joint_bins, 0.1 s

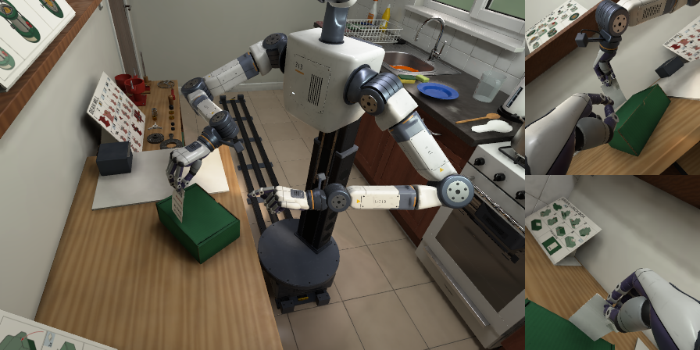R joints 61 24 -76 107 3 -78 77, 619 -9 1049, 47 6 -88, 88 5 47, 0, tips 16 43 123, 21 53 125, 2 51 125, -11 46 119, -27 49 110. L joints -17 54 -21 128 18 -6 21, 422 148 961, 52 -43 -74, -57 48 -67, 0, tips 33 -78 94, 29 -110 122, 5 -40 64, -10 -38 59, -22 -37 54. Torso joints 780. Base. Camera 886 635 1654, -52 -57 -64, -77 64 5

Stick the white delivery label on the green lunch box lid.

127 128 127 128 127 128 129 0 128 128 128 128 128 128 128 128 128 128 128 128 128 128 128 128 128 128 128 128 128 128 0 128 128 128 128 128 128 128 128 128 128 128 128 128 128 128 128 128 128 128
